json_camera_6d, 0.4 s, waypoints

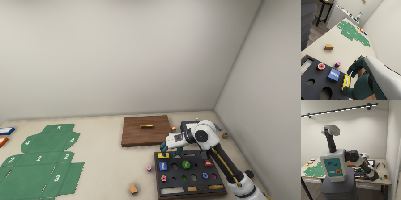R 96 268 613, -15 78 61, -99 -15 -4, 32, tips 15 23 124, 24 70 125, 6 70 125, -10 41 66, -21 39 60. Base. Camera 706, 0 -77 -63
{"arm": {"position": [0.096, 0.268, 0.613], "rotation": [-0.062, 0.607, -0.792, -0.987, -0.153, -0.040], "gripper": 0.032, "thumb": [0.015, 0.023, 0.124], "index": [0.024, 0.070, 0.125], "middle": [0.006, 0.070, 0.125], "ring": [-0.010, 0.041, 0.066], "little": [-0.021, 0.039, 0.060]}, "base": [0.000, 0.000, 0.000]}

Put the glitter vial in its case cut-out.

{"arm": {"position": [0.155, 0.220, 0.668], "rotation": [-0.361, 0.542, -0.759, -0.926, -0.309, 0.219], "gripper": 0.026, "thumb": [0.014, 0.024, 0.124], "index": [0.024, 0.067, 0.125], "middle": [0.007, 0.068, 0.125], "ring": [-0.010, 0.040, 0.066], "little": [-0.020, 0.039, 0.060]}, "base": [0.000, 0.000, 0.000]}
